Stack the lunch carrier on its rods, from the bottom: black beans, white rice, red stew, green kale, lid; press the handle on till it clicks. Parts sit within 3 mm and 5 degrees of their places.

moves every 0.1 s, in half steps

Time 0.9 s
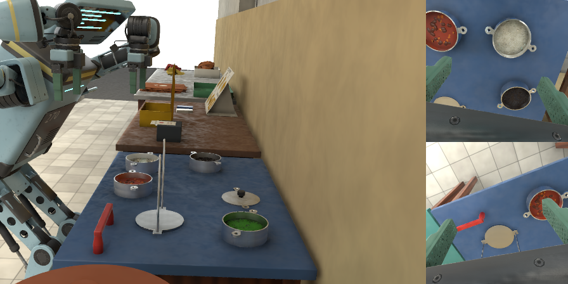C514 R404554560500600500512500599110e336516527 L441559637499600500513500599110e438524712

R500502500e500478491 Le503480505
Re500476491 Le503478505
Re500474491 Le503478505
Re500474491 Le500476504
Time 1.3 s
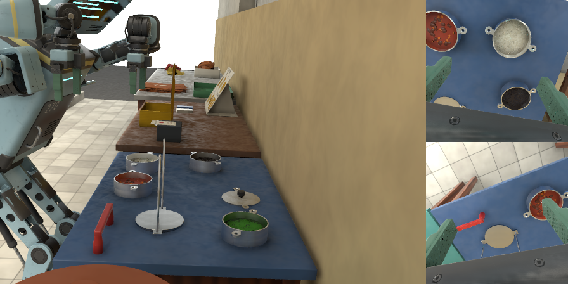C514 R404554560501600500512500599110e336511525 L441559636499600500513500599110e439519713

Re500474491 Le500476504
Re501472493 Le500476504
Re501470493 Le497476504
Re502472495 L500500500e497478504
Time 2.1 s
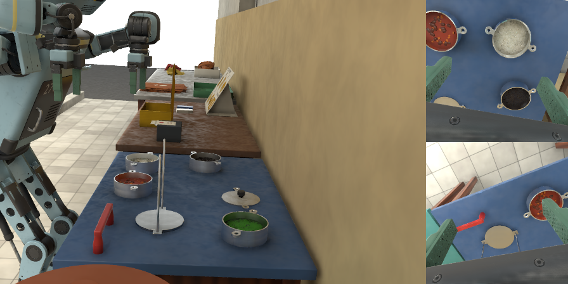C514 R404554560500600500512499599110e336500523 L441559637499600500512500599110e438509714

R500498500 L500498500
hold
hold
hold
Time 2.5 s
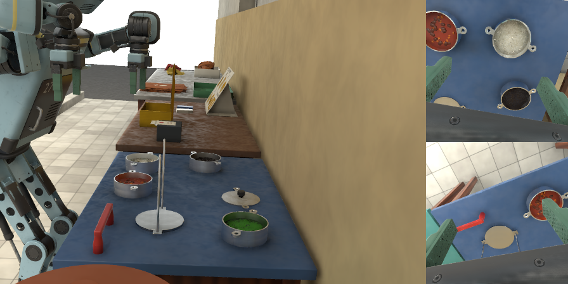C514 R404554560500600501512499599110e336499523 L441559637499600500513500599110e438509714

hold
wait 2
B501497501
B501494501
B502491502
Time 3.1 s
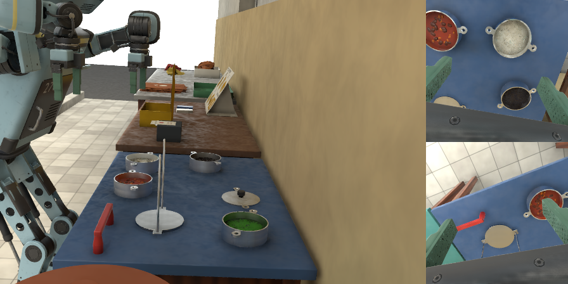C514 R404554559501600500512500599110e336499522 L442559636499600500512501599110e438509713

B502488502
B503485503
B504483503
B504480504
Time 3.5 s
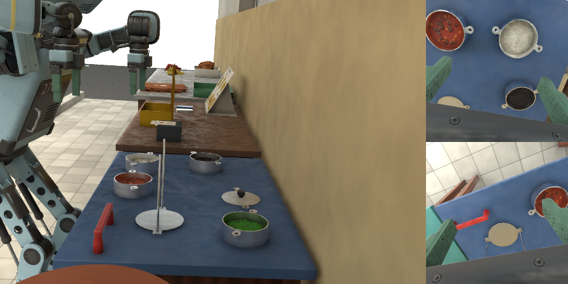C514 R406554552501600500511499599110e339499513 L442559629499600500511500599110e438509706

B504478504
B505475505
B506473505
B506471506
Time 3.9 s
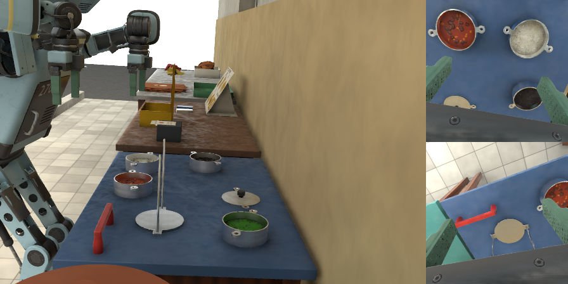C514 R408554544501600500510499599110e341499505 L443559621499600500510500599110e438509698

B507469506
B507467507
B507465507
B507464507
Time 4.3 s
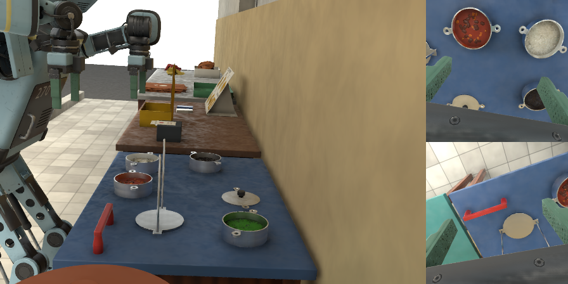C514 R412554531501600500508499600110e345499491 L446559609499600500508500600110e439509686

B508463507
B508462508
B508461508
B509460508
